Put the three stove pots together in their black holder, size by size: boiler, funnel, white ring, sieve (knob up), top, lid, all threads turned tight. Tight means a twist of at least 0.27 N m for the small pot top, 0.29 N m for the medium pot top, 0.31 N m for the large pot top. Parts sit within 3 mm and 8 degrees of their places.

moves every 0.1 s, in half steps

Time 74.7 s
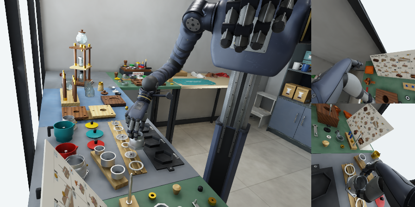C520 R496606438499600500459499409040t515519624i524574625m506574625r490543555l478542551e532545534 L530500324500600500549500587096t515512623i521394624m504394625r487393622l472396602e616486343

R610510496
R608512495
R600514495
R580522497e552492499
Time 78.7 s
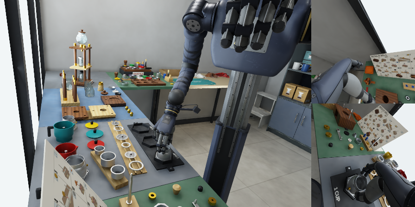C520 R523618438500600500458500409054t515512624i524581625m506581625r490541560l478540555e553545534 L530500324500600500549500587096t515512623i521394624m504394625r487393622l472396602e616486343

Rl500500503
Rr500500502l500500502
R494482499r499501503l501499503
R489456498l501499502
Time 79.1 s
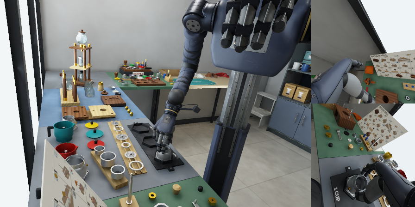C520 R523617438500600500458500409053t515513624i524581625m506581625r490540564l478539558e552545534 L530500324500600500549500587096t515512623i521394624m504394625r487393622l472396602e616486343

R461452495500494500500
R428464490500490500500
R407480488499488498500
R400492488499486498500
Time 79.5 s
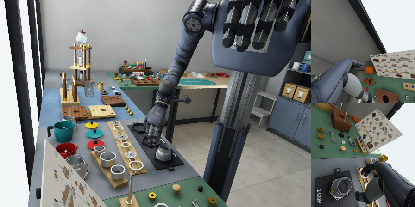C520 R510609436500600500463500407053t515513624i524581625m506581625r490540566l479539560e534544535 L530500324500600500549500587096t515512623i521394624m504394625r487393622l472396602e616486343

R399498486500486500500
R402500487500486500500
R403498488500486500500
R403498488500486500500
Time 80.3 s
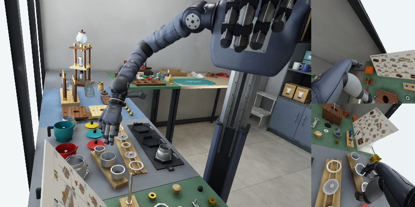C520 R469609431500600500483500401053t515513624i524581625m506581625r490540566l479539560e487527524 L530500324500600500549500587096t515512623i521394624m504394625r487393622l472396602e616486343

R430522492500492500500
R458530495500494500500
R484526498
R497512499
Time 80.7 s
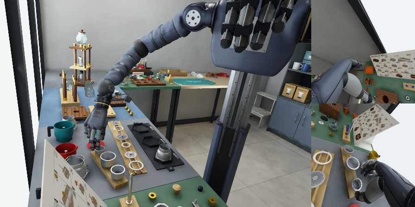C520 R455615429500600500489500401053t515513624i524581625m506581625r490540566l479539560e483528517 L530500324500600500549500587096t515512623i521394624m504394625r487393622l472396602e616486343

hold
hold
R500516500
R500532500
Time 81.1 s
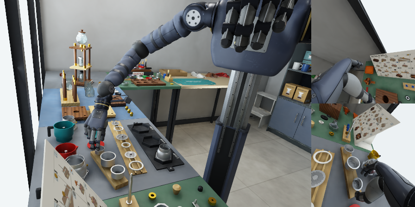C520 R456617429500600500489500401053t515513624i524581625m506581625r490540566l479539560e484529516 L530500324500600500549500587096t515512623i521394624m504394625r487393622l472396602e616486343

R500534500
R502526499
R502514499
R500504500
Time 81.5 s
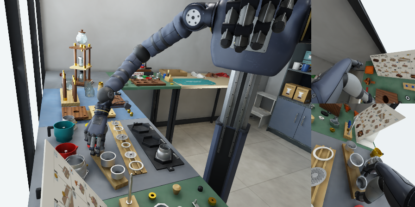C520 R456623429500600500489500401053t515513624i524581625m506581625r490540566l479539560e486533514 L530500324500600500549500587096t515512623i521394624m504394625r487393622l472396602e616486343

hold
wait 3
Rt500509500i500492500m500492500
Rt500512500i500488500m500488500
Rt500512500i500488500m500488500
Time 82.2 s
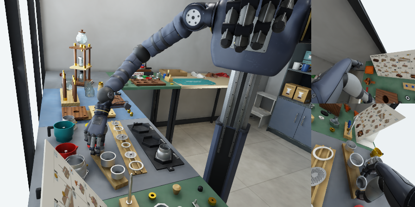C520 R456623429500600500489500401045t515517624i524577625m506577625r490540566l479539560e486533514 L530500324500600500549500587096t515512623i521394624m504394625r487393622l472396602e616486343

Rt500499500i500499500m500499500
Rt500503499i500499499m500500499r500500499l500500499
Rt501506499m500500499r500500497l501500497
R501482502t500508499i500496500m500496499
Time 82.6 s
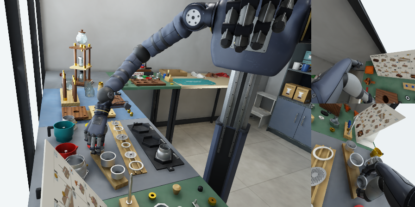C520 R456623429500600500489500401034t515522624i524572625m506571625r490540565l479539559e486533514 L530500324500600500549500587096t515512623i521394624m504394625r487393622l472396602e616486343

R503450501r500500497
R521432503t500505499i499495499r500500497l500500497
R556438508t500503499i499496499
R586454510499500498500r500501498l500501498
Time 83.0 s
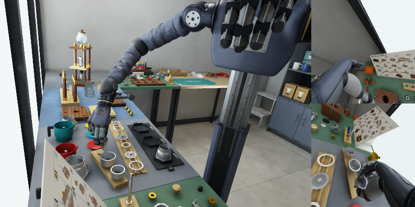C520 R461611430500600500489500401032t515523624i524571625m506570625r490540561l479539555e483524520 L530500324500600500549500587096t515512623i521394624m504394625r487393622l472396602e616486343

R602472511t501505500r500501498l500501499
R607484512t501506500l500501499
R605488513500502500500m500499500r500501498l500501499e570538542
R605490513t501506499m500498500e579542539
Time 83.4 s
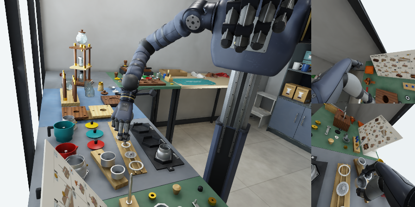C520 R484606433500600500489500401032t515523625i524571625m506570625r490541559l478540554e493527530 L530500324500600500549500587096t515512623i521394624m504394625r487393622l472396602e616486343

R605492513t500504499m500499500r500501499e581538535
R605490513i500497500r500501500
R605492513
R604500512
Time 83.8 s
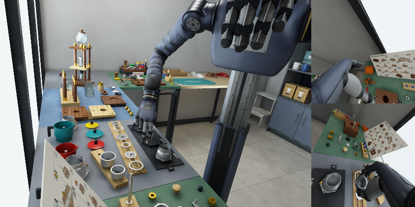C520 R507604436500600500488500401033t515522624i524571625m506570625r490542559l478541553e512534537 L530500324500600500549500587096t515512623i521394624m504394625r487393622l472396602e616486343

R602512511500502500500
R578526508
R542542505
R514538503
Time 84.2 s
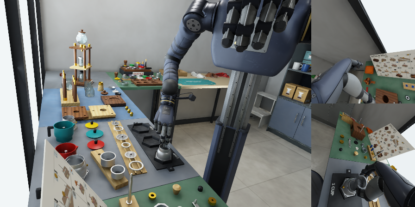C520 R523608437499600500487500401033t515522624i524571626m506570625r490542559l478541553e528540539 L530500324500600500549500587096t515512623i521394624m504394625r487393622l472396602e616486343

R503520501
hold
hold
hold
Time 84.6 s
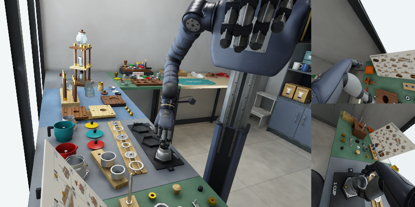C520 R523612438500600500487500401033t515522624i524571626m506570625r490542559l478541553e529540538 L530500324500600500549500587096t515512623i521394624m504394625r487393622l472396602e616486343

R499504503t501502500i500499500
R497510507t500501500i500499500m500499500
R497514507t500498500i500502500m500502500
R498512501
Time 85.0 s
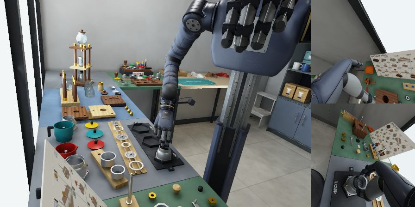C520 R523614439500600500488500401034t515521624i524571626m506570625r490542559l478541553e529540538 L530500324500600500549500587096t515512623i521394624m504394625r487393622l472396602e616486343

R502506499
hold
hold
R500500500
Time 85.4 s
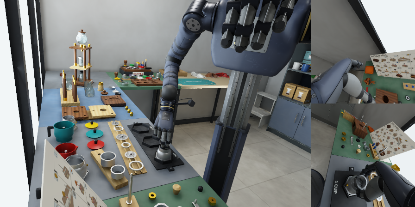C520 R523615438500600500488500401037t515520624i524573626m506572625r490542559l478541553e529540538 L530500324500600500549500587096t515512623i521394624m504394625r487393622l472396602e616486343

Rt500496500i500504500m500504500
hold
Rt500497500i500503500
Rr500500502l500500502
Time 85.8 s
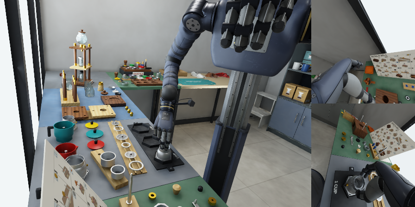C520 R523615438500600500487500401044t515517624i524576626m506576625r490542559l478541553e529540538 L530500324500600500549500587096t515512623i521394624m504394625r487393622l472396602e616486343

Rr500500503l500500503
Rr500498506l501498505
Rl501498503
Rl501499503
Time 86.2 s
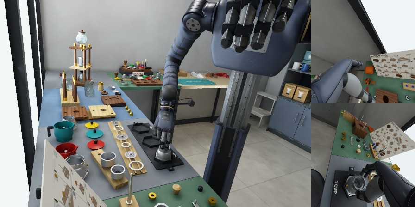C520 R523615438500600500487500401044t515517624i524577626m506576625r490540564l479539558e529540538 L530500324500600500549500587096t515512623i521394624m504394625r487393622l472396602e616486343

Rr500500502
R498496501t500497500i500504500m500504500
R492474503500504500500l500500501
R481456508502510499500
